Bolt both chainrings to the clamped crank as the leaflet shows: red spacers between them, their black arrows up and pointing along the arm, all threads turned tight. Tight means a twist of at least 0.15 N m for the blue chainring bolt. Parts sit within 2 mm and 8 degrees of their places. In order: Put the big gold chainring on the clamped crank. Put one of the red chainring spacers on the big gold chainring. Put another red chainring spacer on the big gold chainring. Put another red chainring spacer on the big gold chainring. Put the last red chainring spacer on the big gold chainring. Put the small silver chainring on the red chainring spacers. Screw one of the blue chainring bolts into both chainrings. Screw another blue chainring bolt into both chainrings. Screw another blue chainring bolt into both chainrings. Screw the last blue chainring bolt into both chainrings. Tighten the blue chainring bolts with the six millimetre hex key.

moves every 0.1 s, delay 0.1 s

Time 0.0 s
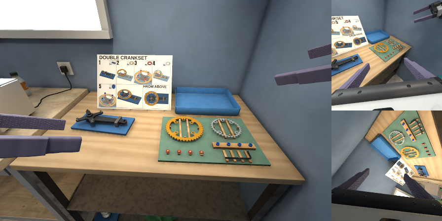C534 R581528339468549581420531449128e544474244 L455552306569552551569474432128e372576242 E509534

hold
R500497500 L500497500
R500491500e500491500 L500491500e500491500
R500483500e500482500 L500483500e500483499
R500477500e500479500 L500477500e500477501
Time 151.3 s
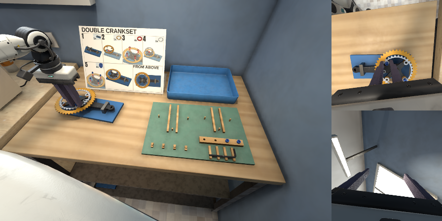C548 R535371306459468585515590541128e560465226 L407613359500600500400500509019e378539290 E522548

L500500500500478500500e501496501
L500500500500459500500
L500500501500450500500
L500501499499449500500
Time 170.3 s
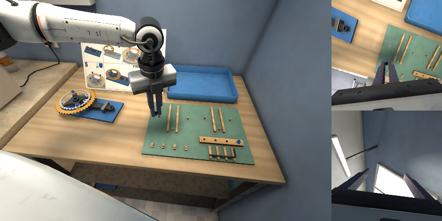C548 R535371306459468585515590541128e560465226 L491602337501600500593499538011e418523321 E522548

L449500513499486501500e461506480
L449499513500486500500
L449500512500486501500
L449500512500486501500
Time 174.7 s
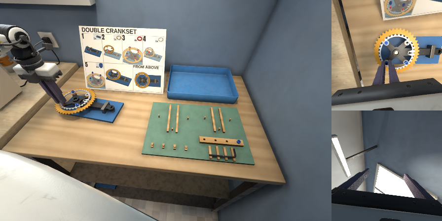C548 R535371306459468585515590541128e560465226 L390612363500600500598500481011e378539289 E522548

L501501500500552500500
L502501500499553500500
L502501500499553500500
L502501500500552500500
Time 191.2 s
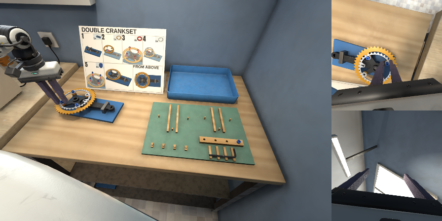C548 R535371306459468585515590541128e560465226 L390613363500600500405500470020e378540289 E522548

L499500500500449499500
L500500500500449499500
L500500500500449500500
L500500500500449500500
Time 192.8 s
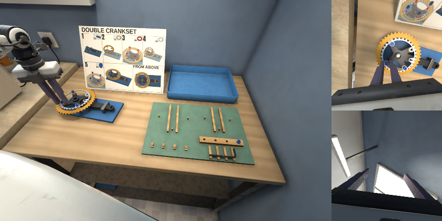C548 R535371306459468585515590541128e560465226 L390613363500600500598500521020e378540289 E522548

L500500500501449500500
L500500500501449500500
L500500500500449500500
L500500500500449500500e501496501
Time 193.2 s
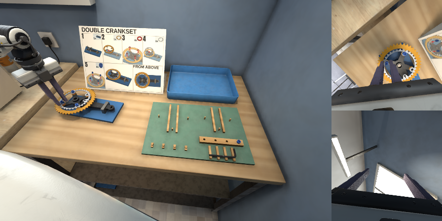C548 R535371306459468585515590541128e560465226 L390613363500600500546500589020e378540289 E522548

Re500500500 L500500500500449500500
L500499500500446499500
L500501500500448500500
L500500500500449500500
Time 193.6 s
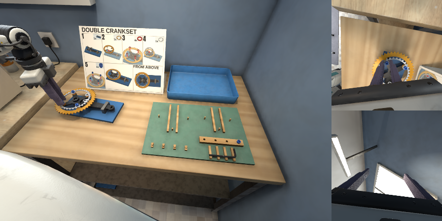C548 R535371306459468585515590541128e560465226 L390613363500600500470500595020e378539289 E522548

L500500500500453500500
L500500500500471500500
L500500500500490500500
hold
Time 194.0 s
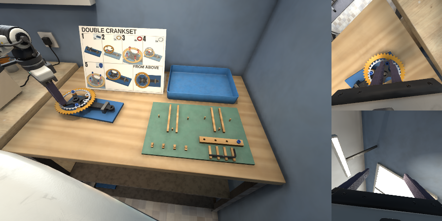C548 R535371306459468585515590541128e560465226 L390613363500600500419500558020e378540289 E522548

L500500500500500500480
hold
hold
hold
hold
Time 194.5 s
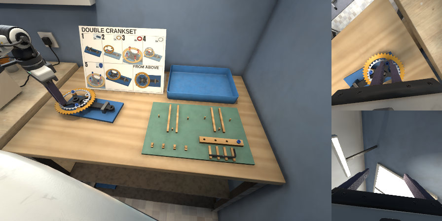C548 R535371306459468585515590541128e560465226 L390613363500600500418500557020e378540289 E522548

hold
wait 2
L501500499500522500500
L501500499499544500500
L501500499499551500500
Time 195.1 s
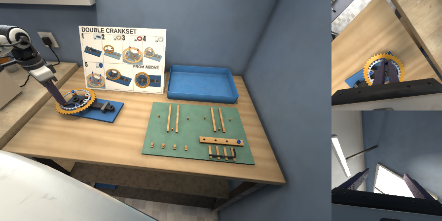C548 R535371306459468585515590541128e560465226 L390613363500600500426499567012e378540289 E522548

L501500499500552500500
L501500499500552500500
L501500499500551500500
L501500500499551500500
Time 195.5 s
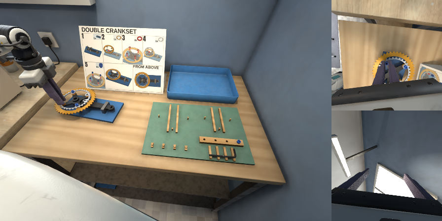C548 R535371306459468585515590541128e560465226 L390613363500600500496500600012e378540289 E522548

L501500500499552500500
L501500500500552500500
L501500500500551499500
L501500500500551499500
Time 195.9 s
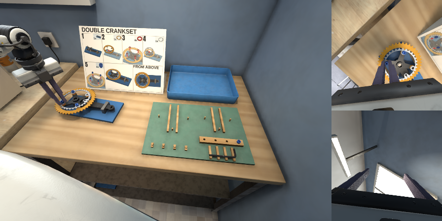C548 R535371306459468585515590541128e560465226 L390613363499600500561500580012e378540289 E522548

L501500500500551500500
L501500500500551500500
L501500500500551500500
L501500500500551500500
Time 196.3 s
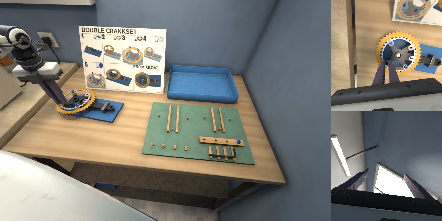C548 R535371306459468585515590541128e560465226 L390613363500600500600500503012e378540289 E522548

L501500500500551500500
L501500500500551500500
L502500500499551500500
L502500500499551500500
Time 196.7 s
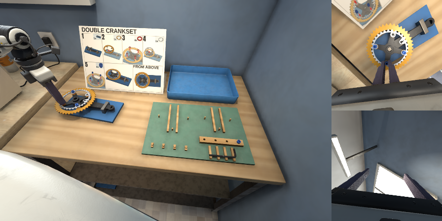C548 R535371306459468585515590541128e560465226 L390613363500600500573500432012e378540289 E522548

L502500500500552500500
L502500500500552499500e500496500
Re500500500 L502500500499551499500
L502500500499553500500
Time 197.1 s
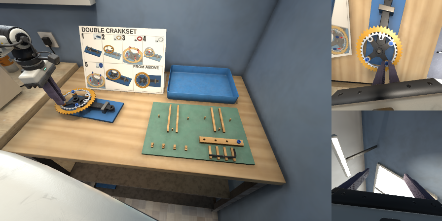C548 R535371306459468585515590541128e559465226 L389613363499600500504500400012e378540289 E522548

L502500499500552500500
L502500499500551500500
L502500499499551500500
L502500499499551500500
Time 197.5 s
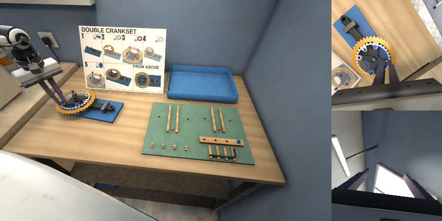C548 R535371306459468585515590541128e560465226 L390613363499600501431500428012e378540289 E522548

L502500499499548500510
L502500499499529500507
L501500499499510500500
hold
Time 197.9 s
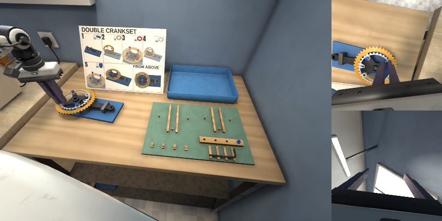C548 R535371306459468585515590541128e560465226 L390613363500600500401500484020e378540289 E522548

L500500500500496500500
L500500500500477500500
L499500500500458500500
L500500500500450500500
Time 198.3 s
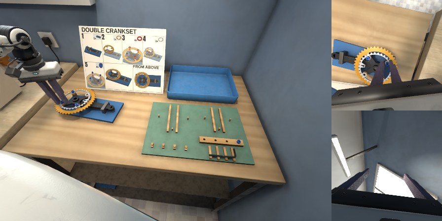C548 R535371306459468585515590541128e560465226 L390613363500600500404500471019e378540289 E522548

L500500500500449500500
L500500500500448500500
L500500500500448500500
L500500500501449500500
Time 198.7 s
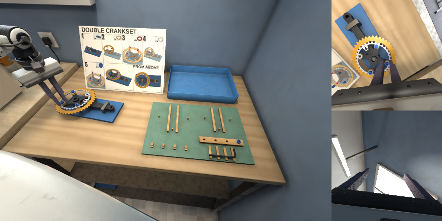C548 R535371306459468585515590541128e560465226 L390613363500600500453499412019e378540289 E522548

L500500500501449500500
L500500500500448499500
L500500500500448499500
L500500500500449500500
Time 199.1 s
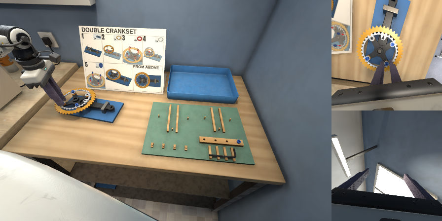C548 R535371306459468585515590541128e560465226 L390613363500600500530500405019e378540289 E522548

L500500500500449500500
L500500500500449500500
L500500500500449500500
L500500500500448500500
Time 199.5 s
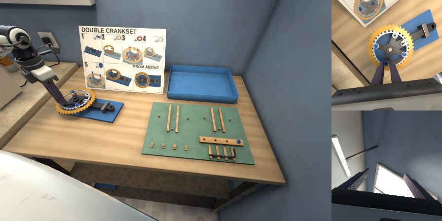C548 R535371306459468585515590541128e560465226 L390613363500600500589500454019e378540289 E522548

L500500500500448500500
L500500500500449501500
L500500500500452501500e500496500
Re500500500 L500500500500471500500
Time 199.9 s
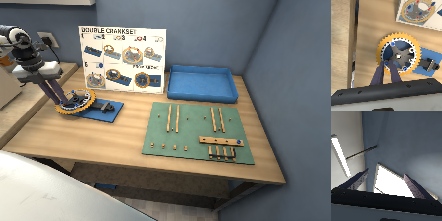C548 R535371306459468585515590541128e560465226 L390613363500600500595500532019e378540289 E522548

L500499500501489500500
L499501499500498500500
L500500500500500500481
hold
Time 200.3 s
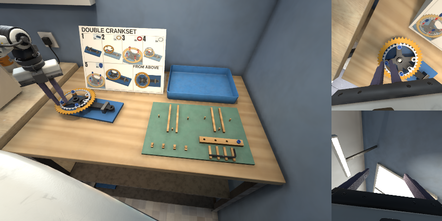C548 R535371306459468585515590541128e560465226 L390613363500600500583500556019e378539289 E522548

hold
hold
hold
hold
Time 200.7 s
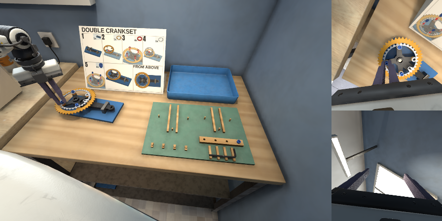C548 R535371306459468585515590541128e560465226 L390613363500600500583500556011e378539289 E522548

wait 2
L500501501500522500500
L500501501500544500500
L501501501500551500500
L501501501500552500500
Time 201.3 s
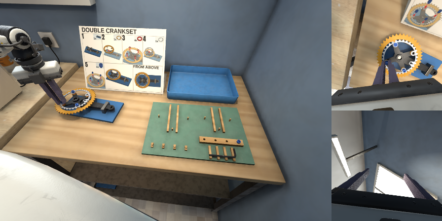C548 R535371306459468585515590541128e560465226 L390613363500600500594500535010e378540289 E522548

L501501501500552500500
L501501501500552500500
L502501501499553500500
L502501501499553500500
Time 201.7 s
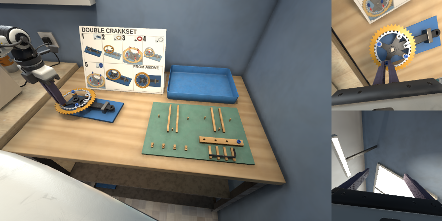C548 R535371306459468585515590541128e560465226 L389613363500600500586501449010e378540289 E522548

L502501501500552499500
L502501500500552499500
L501501500500553500500
L500501499500549500510
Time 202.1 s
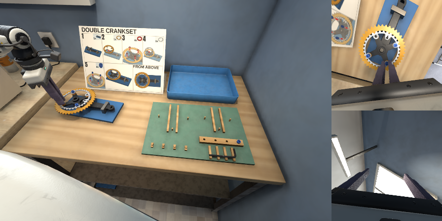C548 R535371306459468585515590541128e560465226 L390613363500600500524500403012e378540289 E522548

L500501500500530500500
L499501500499510500500
hold
L500499500500500500500
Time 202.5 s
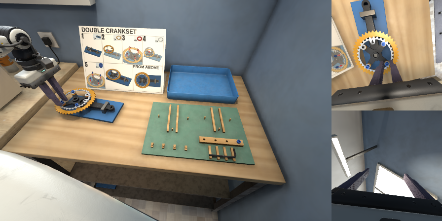C548 R535371306459468585515590541128e560465226 L390613363500600500477500403022e378540289 E522548

hold
hold
hold
L500490500
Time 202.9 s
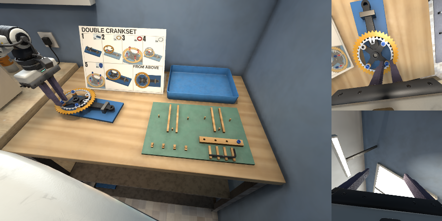C548 R535371306459468585515590541128e560465226 L390613363500600500477500403022e378540289 E522548

L503480499500499500500
L516476496500496500500
L531477493500492500500
L542486490500489500500
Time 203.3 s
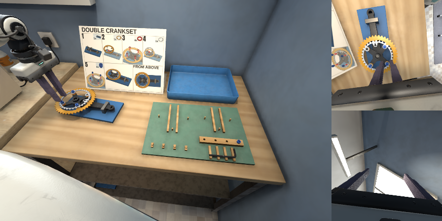C548 R535371306459468585515590541128e560465226 L395605362500600500481500402022e378539289 E522548

L548496488500488500500
L551501488499487500500
L551501488499487499500
L551501488500487499500
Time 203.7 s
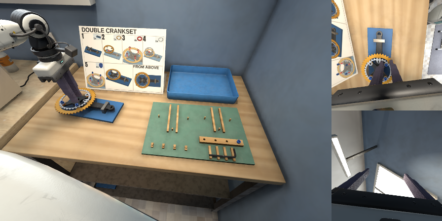C548 R535371306459468585515590541128e560465226 L413603357499600500498500400022e379539291 E522548

L551500488500486499500
L551500488500486499500
L550500488499487500500e517498521
L550501488499487500500
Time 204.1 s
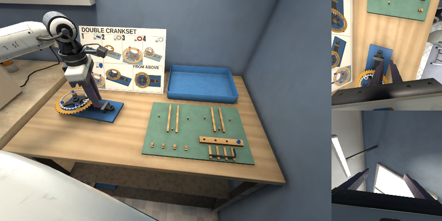C548 R535371306459468585515590541128e560465226 L439603351500600501521501402022e384540298 E522548

L551500488500487499500
L551500487500487499500
L551500488500486499500
L551500488500487499500
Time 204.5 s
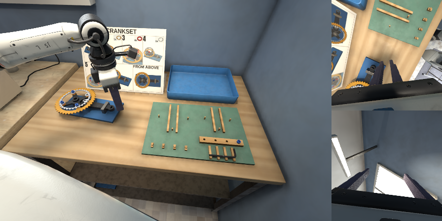C548 R535371306459468585515590541128e560465226 L462603346499600500540501408022e394540309 E522548

L551500488500487499500
L550500488500487500500e537498522
L550500488500487500500e540497520
L551500488500486499500e542499518
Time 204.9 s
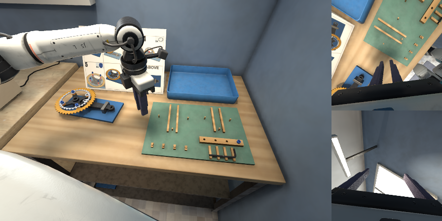C548 R535371306459468585515590541128e560465226 L484603340499600500558501418022e410540320 E522548

L551501488500486499500e543500515
L550500488500487499500
L550500488500487499500
L551500488501487500500
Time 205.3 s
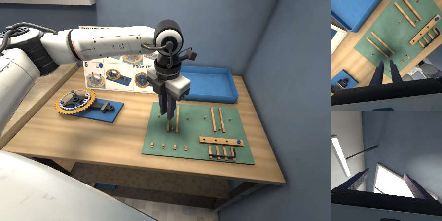C548 R535371306459468585515590541128e560465226 L507603335499600500574500432022e430540326 E522548

L551500488501487500500
L550500489500487499500
L550500489500487499500
L551500488501487499500
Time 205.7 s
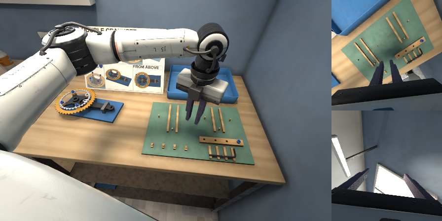C548 R535371306459468585515590541128e559465226 L527603330499600500585501447022e452540328 E522548

L551500488501487499500
L550500488501487499500
L550501489501487499500
L549503489501487499500
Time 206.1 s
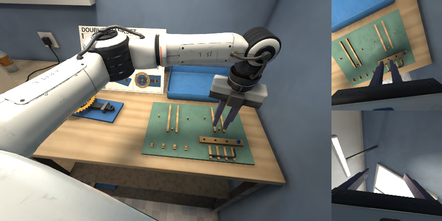C548 R535371306459468585515590541128e560465226 L552603324499600500595501468022e475540322 E522548

L546506490500487499500
L534514493500488499500
L522523496501489499500
L511523499501491499500
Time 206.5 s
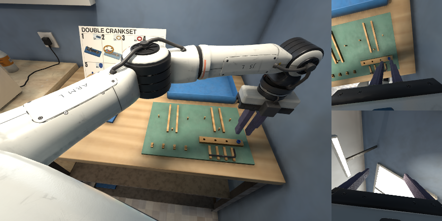C548 R535371306459468585515590541128e559465226 L568606320499600499599501484022e495541310 E522548

L504519500501494499500
L500512501
L500505501
L500502501
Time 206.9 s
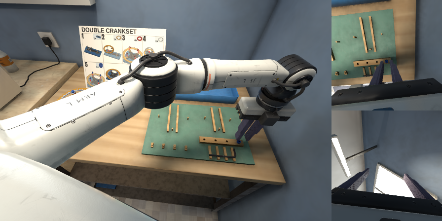C548 R535371306459468585515590541128e560465226 L571615319500600500600500494022e498545308 E522548

L500502500
hold
hold
hold
L499506499
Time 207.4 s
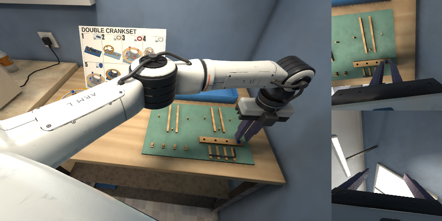C548 R535371306459468585515590541128e560465226 L571616319500600500600500494022e497545308 E522548

L499513498499500500500
L499514499
L500511500
L500507500
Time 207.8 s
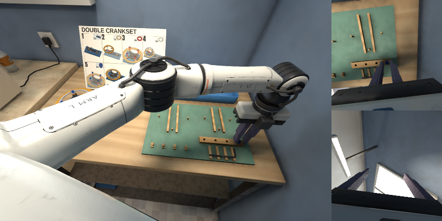C548 R535371306459468585515590541128e560465226 L571620319500600500600500494022e497547308 E522548

L500504499
hold
hold
L500499500500500500485
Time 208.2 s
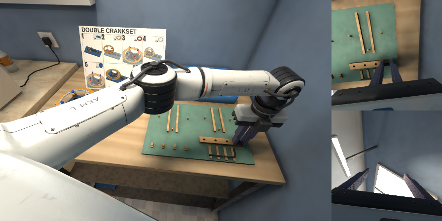C548 R535371306459468585515590541128e560465226 L571622319500600500600500494022e497548307 E522548

hold
hold
hold
hold
L500501500
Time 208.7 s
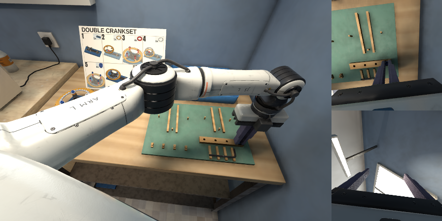C548 R535371306459468585515590541128e560465226 L571622319500600500600500494011e497548308 E522548

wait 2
L500491500
L499479500
L493468503
L486462505500499500500
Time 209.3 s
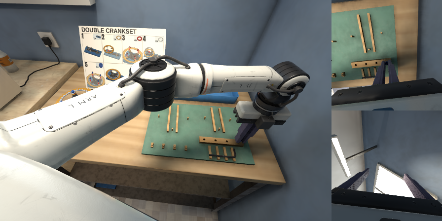C548 R535371306459468585515590541128e560465226 L571617319500600500600500494010e497546308 E522548

L474467509500493500500
L463477513500487500500
L456488516499485500500
L453496517499485501500
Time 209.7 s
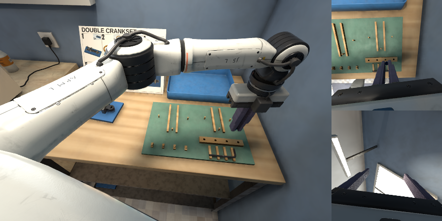C548 R535371306459468585515590541128e560465226 L560603323501600501600499504010e485539317 E522548

L452500517499485501500
L451501517499485501500
L451501517499485501500
L452500517499486501500
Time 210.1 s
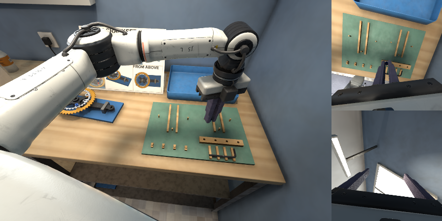C548 R535371306459468585515590541128e560465226 L539602331501600501596499527010e464539326 E522548

L452500517499486501500
L452500517500486501500
L452500517500486501500
L452500517500486500500
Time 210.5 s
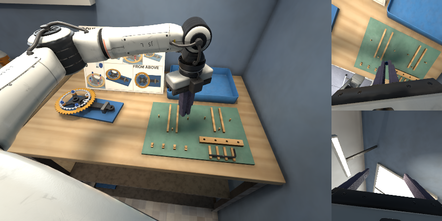C548 R535371306459468585515590541128e560465226 L517602338500600500588499547010e443540328 E522548

L452500517499486500500
L452499517499486501500
L452499517500486501500
L452500517500486501500
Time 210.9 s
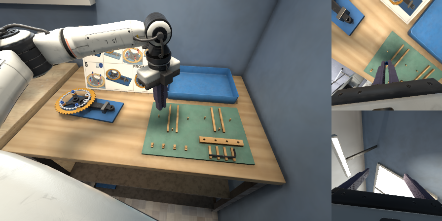C548 R535371306459468585515590541128e560465226 L496602346501600500576500566010e424540325 E522548

L452500517500486501500
L452499518500486500500
L452499518500486500500
L452500517500486501500
